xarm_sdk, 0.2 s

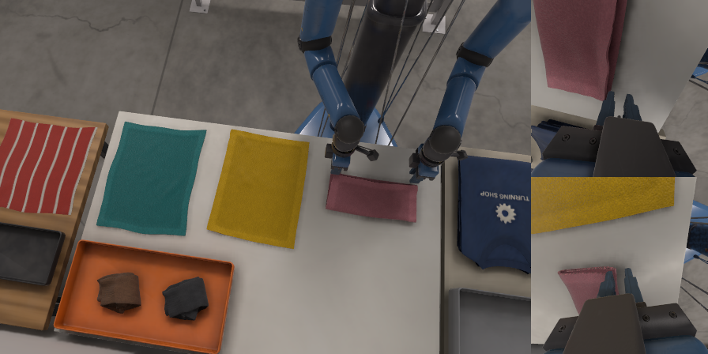R 355 -113 876, 11 0 -99, -99 0 -11, 20. L 350 135 877, 11 0 -99, -99 0 -11, 20. Base. Camera 800 -258 2039, -31 -6 -95, -14 99 -1
right.set_servo_cartesian([354.5, -112.7, 875.8, -173.4, 0.3, -90.2])
right.set_gripper_position(185)
left.set_servo_cartesian([350.1, 135.4, 876.6, -173.4, 0.1, -89.8])
left.set_gripper_position(177)
base.move(0.0, 0.0, 0.0)

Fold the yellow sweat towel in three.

right.set_servo_cartesian([321.0, -113.7, 884.6, -176.5, 0.0, -90.2])
right.set_gripper_position(339)
left.set_servo_cartesian([318.4, 132.3, 884.4, -176.5, -0.1, -89.8])
left.set_gripper_position(331)
base.move(0.0, -0.1, 0.0)
